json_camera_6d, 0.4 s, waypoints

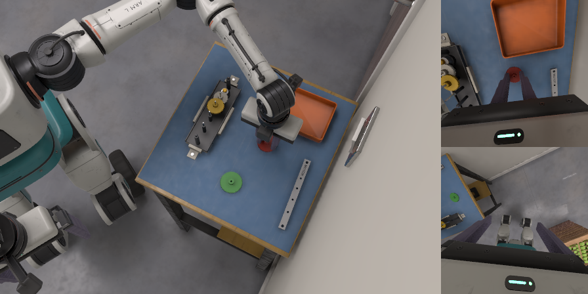R -302 187 843, 3 31 95, -85 51 -14, 128. L 117 -14 1193, 3 32 95, 89 43 -17, 27. Base. Camera 1950, -3 -31 -95
{"right": {"position": [-0.302, 0.187, 0.843], "rotation": [0.534, 0.798, -0.281, -0.845, 0.515, -0.144], "gripper": 0.128}, "left": {"position": [0.117, -0.014, 1.193], "rotation": [0.458, -0.847, 0.269, 0.889, 0.426, -0.170], "gripper": 0.027}, "base": [0.000, 0.000, 0.000]}

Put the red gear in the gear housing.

{"right": {"position": [-0.302, 0.187, 0.843], "rotation": [0.533, 0.798, -0.281, -0.845, 0.515, -0.144], "gripper": 0.128}, "left": {"position": [0.118, -0.015, 1.193], "rotation": [0.457, -0.847, 0.270, 0.889, 0.426, -0.170], "gripper": 0.000}, "base": [0.000, 0.000, 0.000]}
